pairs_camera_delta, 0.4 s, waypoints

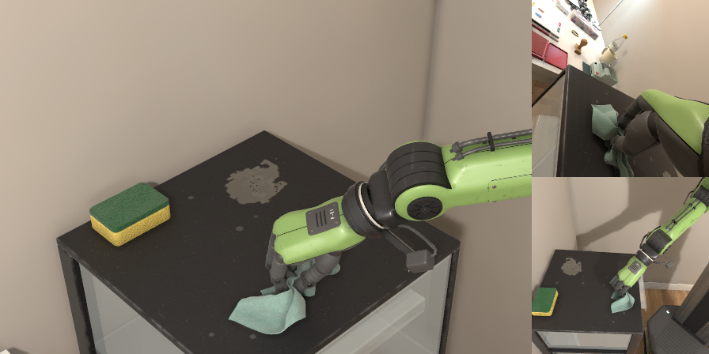R 34 130 1088, -16 61 78, -98 -4 -17, 0, tips 18 41 123, 21 57 126, 3 48 126, -12 47 122. Camera 768, -2 -81 -58

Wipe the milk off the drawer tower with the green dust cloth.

position x=-4 y=-16 z=-1 rotation rx=-0.6 ry=+0.7 rz=+1.7 thumb thumb_x=-2 thumb_y=+9 thumb_z=-3 index index_x=-1 index_y=-8 index_z=-3 middle middle_x=+1 middle_y=-5 middle_z=-3 ring ring_x=+0 ring_y=+1 ring_z=+0
